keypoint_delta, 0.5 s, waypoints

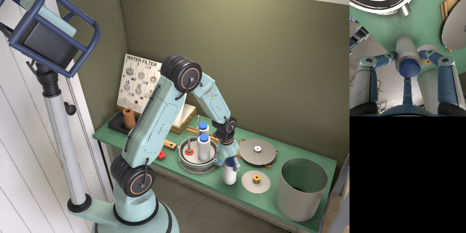R 193 1088 922, 16 99 0, 99 -16 -1, 52, tips 0 -33 146, 30 17 146, -30 17 146. Base. Camera 1203, -3 65 76, 100 5 0

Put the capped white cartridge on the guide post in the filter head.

R470430490514498500486502500t500516495i480489492m520489492 B500500500
